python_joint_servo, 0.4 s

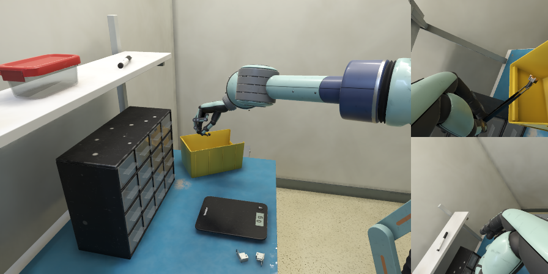R joints 117 22 -58 121 -107 90 -24, 400 84 702, 25 89 -39, 90 -36 -24, 96, tips 15 -12 123, 21 106 124, 4 106 125, -13 107 122. L joints 84 19 -105 61 37 -85 72, 716 263 210, -7 53 -84, -90 -41 -18, 0, tips 14 -42 124, 20 -54 125, 4 -52 124, -10 -43 55. Torso joints 484. Camera -94 768 638, 76 -49 -43, -54 -84 0
right.servo_j([2.034, 0.380, -1.020, 2.104, -1.873, 1.564, -0.419])
right.gripper.move(0.096)
right.move_thumb(0.015, -0.012, 0.123)
right.move_index(0.021, 0.106, 0.124)
right.move_middle(0.004, 0.106, 0.125)
right.move_ring(-0.013, 0.107, 0.122)
left.servo_j([1.460, 0.326, -1.834, 1.070, 0.651, -1.491, 1.251])
left.gripper.move(0.000)
left.move_thumb(0.014, -0.042, 0.124)
left.move_index(0.020, -0.054, 0.125)
left.move_middle(0.004, -0.052, 0.124)
left.move_ring(-0.010, -0.043, 0.055)
torso.move(0.484)

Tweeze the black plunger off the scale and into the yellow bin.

right.servo_j([2.035, 0.379, -1.020, 2.104, -1.873, 1.564, -0.418])
left.servo_j([1.350, 0.202, -1.829, 0.797, 0.611, -1.352, 1.231])
left.move_thumb(0.019, -0.071, 0.109)
left.move_index(0.020, -0.038, 0.118)
left.move_middle(0.005, -0.041, 0.117)
